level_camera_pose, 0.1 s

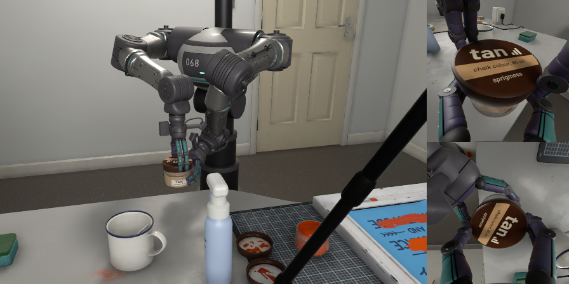R -83 361 821, 0 100 -6, 36 -6 -93, 65, tips 0 -38 97, 8 38 98, -8 39 98. L -86 400 821, -53 33 -78, -83 0 56, 58, tips 0 33 97, 8 -36 97, -8 -37 98. Camera 1219, 0 36 93, 100 0 0
R479590455500600494536494407065t500500500i500500500m500500500 L479600455447533422417500556058t500500500i500500500m500500500

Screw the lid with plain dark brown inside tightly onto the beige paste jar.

R480591455496600496536498407051t500525498i500482500m500481501 L478600455447533422417501556044t500465490i500531495m500533495
